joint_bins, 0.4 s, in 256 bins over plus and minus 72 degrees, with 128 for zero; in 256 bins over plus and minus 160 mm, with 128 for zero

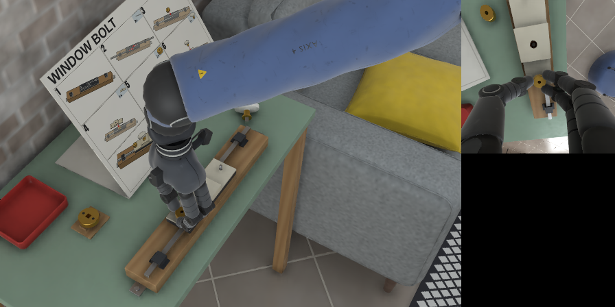R joints -28 132 2 100 -52 30 -26, 676 -662 70, 0 0 -100, -84 54 0, 14, tips 0 -20 176, 15 17 177, -15 17 177. Torso joints 448. Base. Camera 466 -67 992, 12 -62 -77, -98 -19 0

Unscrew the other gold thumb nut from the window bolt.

129 137 117 130 144 132 54 1 128 128 128 128 128 128 128 128 128 128 128 128 128
